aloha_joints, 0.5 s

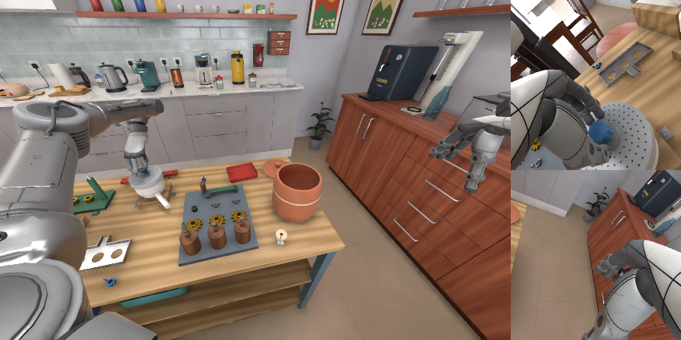R joints 66 76 -28 109 -103 94 -136, 567 -290 372, 0 0 -100, 100 0 0, 104, tips 9 -10 133, 25 112 135, 7 113 135, -11 113 131. L joints 79 73 -93 51 121 -113 -162, 535 642 168, 0 0 -100, 91 42 0, 36, tips 14 -24 134, 26 -77 135, 7 -77 136, -11 -43 71. Torso joints 680. Base. Head 18 38. Camera 138 27 611, 75 24 -62, 31 -95 0
[1.372, 1.266, -1.630, 0.893, 2.118, -1.976, -2.830, 0.35, 0.014, -0.024, 0.134, 0.026, -0.077, 0.135, 0.007, -0.077, 0.136, -0.011, -0.043, 0.071, 1.144, 1.333, -0.491, 1.911, -1.804, 1.637, -2.380, 1.00, 0.009, -0.010, 0.133, 0.025, 0.112, 0.135, 0.007, 0.113, 0.135, -0.011, 0.113, 0.131, 0.680, 0.000, 0.000, 0.000, 0.313, 0.665]

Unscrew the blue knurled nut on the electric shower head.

[1.367, 1.258, -1.623, 0.862, 2.130, -1.984, -2.815, 0.12, 0.015, -0.031, 0.134, 0.025, -0.070, 0.135, 0.007, -0.069, 0.136, -0.011, -0.043, 0.071, 1.144, 1.333, -0.491, 1.911, -1.804, 1.637, -2.379, 1.00, 0.009, -0.010, 0.133, 0.025, 0.112, 0.135, 0.007, 0.113, 0.135, -0.011, 0.113, 0.131, 0.680, 0.000, 0.000, 0.000, 0.313, 0.665]
